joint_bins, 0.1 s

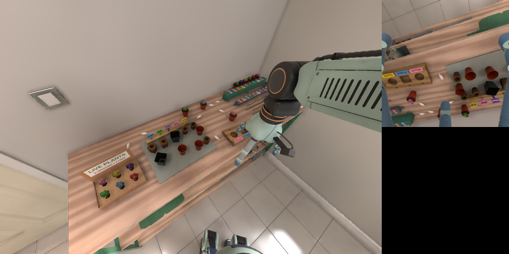R joints -16 -7 114 -2 66 -73, 332 94 1145, 0 0 -100, 0 100 0, 142, tips 0 -82 147, 71 41 147, -71 41 147. Torso joints 283. Base. Head 16 49. Camera 46 232 1530, 63 17 -76, 27 -96 0

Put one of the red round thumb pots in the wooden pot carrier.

128 128 128 128 128 128 255 128 128 128 128 128 128 128 128 128 128 132 126 134 128 128
